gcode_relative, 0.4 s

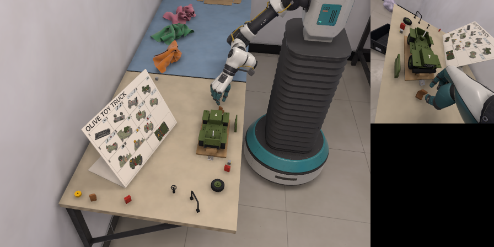R 449 -457 854, 0 0 -100, 81 -59 0, 11, tips 15 28 125, 15 65 125, 6 44 75, -10 41 66, -21 39 60. Base. Camera 1658 -400 1877, -70 -14 -70, -18 98 -1

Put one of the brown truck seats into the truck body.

G91 G1 X1.0 Y0.1 Z-2.9 A0.0 B0.0 C0.0 S11.1
